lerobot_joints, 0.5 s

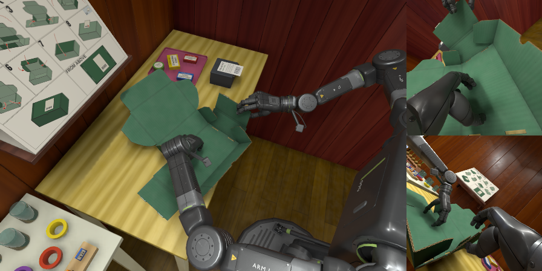R joints 73 73 -101 122 -55 -25 119, 478 -195 145, 66 31 -68, 51 49 71, 41, tips 14 19 124, 23 75 125, 6 74 125, -10 40 66, -21 39 60. L joints 65 15 -66 59 85 -61 -51, 568 8 17, 4 0 -100, -15 99 -1, 68, tips 15 -4 124, 23 -88 125, 6 -86 125, -10 -41 65, -21 -39 59. Torso joints 287. Base. Camera 276 413 852, 31 -50 -81, -82 -57 4
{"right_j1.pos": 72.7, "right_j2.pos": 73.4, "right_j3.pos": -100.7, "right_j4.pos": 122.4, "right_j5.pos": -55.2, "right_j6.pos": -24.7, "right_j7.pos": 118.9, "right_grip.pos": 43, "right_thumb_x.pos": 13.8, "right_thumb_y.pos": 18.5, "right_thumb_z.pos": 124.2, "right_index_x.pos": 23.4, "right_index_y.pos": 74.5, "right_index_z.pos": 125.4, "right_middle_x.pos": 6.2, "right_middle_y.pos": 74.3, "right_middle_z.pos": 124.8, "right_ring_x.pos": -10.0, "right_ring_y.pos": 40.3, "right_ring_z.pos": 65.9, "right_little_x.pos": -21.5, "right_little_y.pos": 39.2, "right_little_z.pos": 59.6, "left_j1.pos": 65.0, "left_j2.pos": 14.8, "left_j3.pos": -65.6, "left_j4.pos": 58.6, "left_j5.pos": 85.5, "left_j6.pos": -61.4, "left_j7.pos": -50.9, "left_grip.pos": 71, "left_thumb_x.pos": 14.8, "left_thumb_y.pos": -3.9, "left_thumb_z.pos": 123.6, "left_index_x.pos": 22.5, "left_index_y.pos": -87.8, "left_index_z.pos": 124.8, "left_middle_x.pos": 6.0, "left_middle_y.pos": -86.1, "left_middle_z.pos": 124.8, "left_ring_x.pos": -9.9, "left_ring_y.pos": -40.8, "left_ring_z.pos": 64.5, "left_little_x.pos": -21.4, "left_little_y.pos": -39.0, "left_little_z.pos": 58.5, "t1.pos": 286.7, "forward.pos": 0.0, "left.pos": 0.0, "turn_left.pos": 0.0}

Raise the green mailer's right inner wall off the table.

{"right_j1.pos": 75.6, "right_j2.pos": 66.1, "right_j3.pos": -102.8, "right_j4.pos": 124.2, "right_j5.pos": -43.7, "right_j6.pos": -30.6, "right_j7.pos": 107.6, "right_grip.pos": 39, "right_thumb_x.pos": 14.3, "right_thumb_y.pos": 22.0, "right_thumb_z.pos": 124.4, "right_index_x.pos": 23.4, "right_index_y.pos": 74.5, "right_index_z.pos": 125.8, "right_middle_x.pos": 6.2, "right_middle_y.pos": 74.5, "right_middle_z.pos": 124.8, "right_ring_x.pos": -9.2, "right_ring_y.pos": 40.1, "right_ring_z.pos": 66.0, "right_little_x.pos": -21.5, "right_little_y.pos": 39.2, "right_little_z.pos": 60.0, "left_j1.pos": 63.6, "left_j2.pos": 14.9, "left_j3.pos": -65.5, "left_j4.pos": 57.9, "left_j5.pos": 85.9, "left_j6.pos": -60.5, "left_j7.pos": -52.6, "left_grip.pos": 55, "left_thumb_x.pos": 14.9, "left_thumb_y.pos": -8.3, "left_thumb_z.pos": 123.9, "left_index_x.pos": 23.7, "left_index_y.pos": -86.0, "left_index_z.pos": 125.2, "left_middle_x.pos": 6.0, "left_middle_y.pos": -86.2, "left_middle_z.pos": 124.8, "left_ring_x.pos": -9.9, "left_ring_y.pos": -40.8, "left_ring_z.pos": 64.5, "left_little_x.pos": -20.9, "left_little_y.pos": -39.2, "left_little_z.pos": 58.4, "t1.pos": 285.8, "forward.pos": 0.1, "left.pos": 0.2, "turn_left.pos": 0.0}
